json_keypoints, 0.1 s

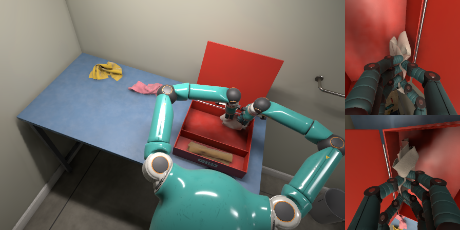R 571 -65 137, 38 15 -91, -92 1 -38, 0, tips 0 -6 144, 12 13 144, -12 7 147. L 572 -6 139, 37 -16 -92, 93 -1 37, 0, tips 0 6 145, 12 -7 146, -12 -6 147. Base. Camera -242 120 1053, 59 15 -79, 33 -94 7
{"right": {"points": [525.3, -83.0, 247.0, 579.9, -65.5, 141.2, 561.4, -65.3, 133.5], "thumb": [0.0, -5.7, 144.1], "index": [11.5, 12.5, 144.2], "middle": [-11.5, 6.6, 147.5]}, "left": {"points": [528.1, 13.2, 248.6, 581.4, -6.1, 142.3, 562.8, -5.9, 134.9], "thumb": [0.0, 6.0, 145.2], "index": [11.5, -6.6, 145.6], "middle": [-11.5, -5.6, 147.1]}, "base": [0.0, 0.0, 0.000]}

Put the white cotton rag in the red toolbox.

{"right": {"points": [507.6, -82.9, 243.6, 560.1, -65.8, 136.6, 541.5, -65.7, 129.3], "thumb": [0.0, 6.5, 137.9], "index": [11.5, 7.8, 142.5], "middle": [-11.5, -6.9, 140.4]}, "left": {"points": [509.6, 13.6, 246.0, 560.8, -5.6, 138.7, 541.6, -5.3, 131.5], "thumb": [0.0, -7.5, 138.4], "index": [11.5, 3.1, 141.3], "middle": [-11.5, 8.1, 140.7]}, "base": [0.0, 0.2, 0.000]}
